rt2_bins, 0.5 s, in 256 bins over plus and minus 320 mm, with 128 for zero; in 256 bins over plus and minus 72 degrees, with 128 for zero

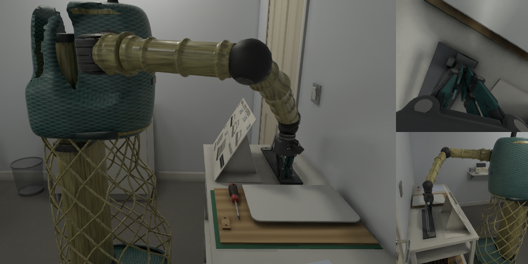R 739 -38 29, 0 -1 -100, -96 -30 1, 9. Base. Camera 515 -1235 568, -10 95 -30, 99 11 1

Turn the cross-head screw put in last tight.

0 126 127 129 129 128 169 200 128 128 128
